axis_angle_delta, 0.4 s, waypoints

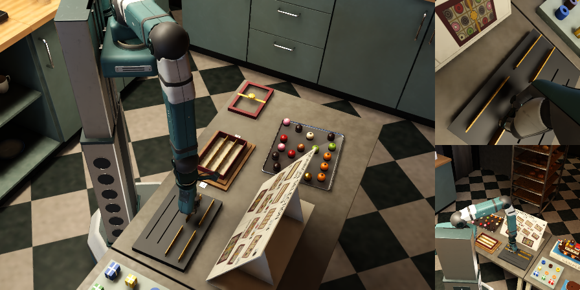R 241 -363 38, 32 51 -80, -42 -68 -60, 0, tips 17 50 122, 20 40 69, 4 48 120. Base. Camera 228 -1265 1231, 6 70 -71, 100 -6 2

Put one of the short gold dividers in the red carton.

position: 0.9 2.2 4.8; rotation: -0.11 -0.01 0.99 5.3; thumb: 0.0 0.7 -0.3; index: 0.0 -0.3 0.0; middle: 0.2 -0.1 -0.3
base: 0.0 0.0 0.0
